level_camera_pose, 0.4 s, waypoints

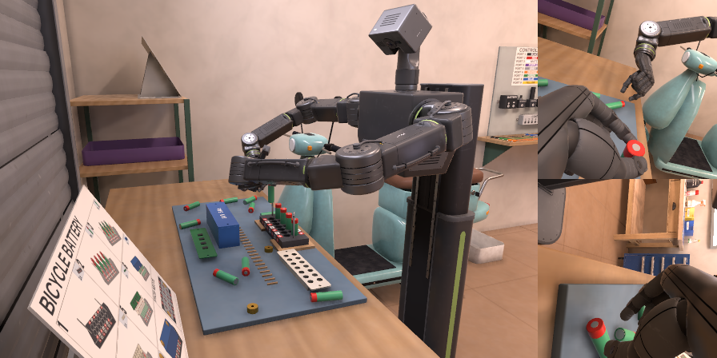R -52 406 1387, -35 76 -54, 84 0 -55, 13, tips 13 21 104, 13 58 106, 5 37 62, -8 34 55, -18 33 50. L 1 309 1117, 69 50 53, 61 0 -79, 6, tips 12 -26 104, 13 -51 106, 6 -38 52, -8 -34 48, -18 -34 44. Base. Camera 461, 0 26 97, 100 1 0
R487601597465576446584500445013t500500500i500500500m500500500r500500500l500500500 L500577529569550553561500421006t500500500i500500500m500500500r500500500l500500500 B500500500

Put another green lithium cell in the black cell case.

R487601597465577446584500445014r500501500 L501586529569551552561499421000t502482493i503518493
